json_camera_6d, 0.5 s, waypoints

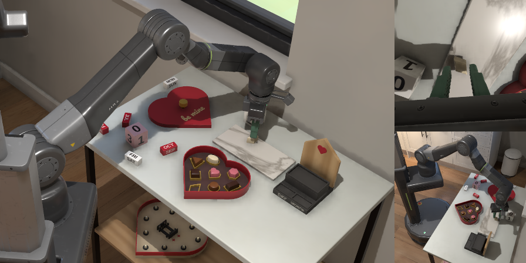R 176 -4 2012, -5 76 65, -22 63 -75, 29. Base. Camera 1360, 6 -75 -65
{"arm": {"position": [0.176, -0.004, 2.012], "rotation": [0.974, 0.183, -0.134, -0.221, 0.627, -0.747], "gripper": 0.029}, "base": [0.000, 0.000, 0.000]}

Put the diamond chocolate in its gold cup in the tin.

{"arm": {"position": [0.175, 0.014, 2.027], "rotation": [0.974, 0.183, -0.133, -0.220, 0.627, -0.747], "gripper": 0.029}, "base": [0.000, 0.000, 0.000]}
